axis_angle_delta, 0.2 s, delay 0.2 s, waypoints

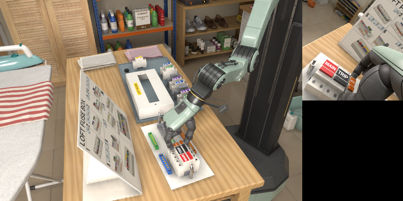R 756 152 77, -1 0 -100, 96 -29 -1, 22, tips 21 28 148, 21 85 150, 8 54 76, -13 51 67. Base. Camera 1196 627 735, -46 -66 -59, -80 60 -5

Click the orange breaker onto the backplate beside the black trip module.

position: -0.1 0.1 0.2; rotation: 0.56 0.83 -0.06 0.2; gripper: 2.4; thumb: 0.0 -0.1 0.0; index: 0.0 0.1 0.0; middle: 0.0 0.0 0.0; ring: 0.0 0.0 0.0
base: 0.0 0.0 0.0
